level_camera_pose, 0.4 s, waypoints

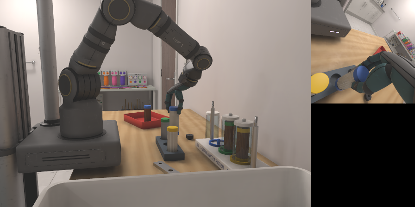R 70 174 913, 0 100 0, -65 0 76, 29, tips 13 18 104, 20 60 105, 5 59 105. Base. Camera 328, 0 16 99, 100 0 0
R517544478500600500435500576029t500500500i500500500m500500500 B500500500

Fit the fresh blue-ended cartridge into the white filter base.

R532541475500600500479500598014t502526492i498485496m500488496
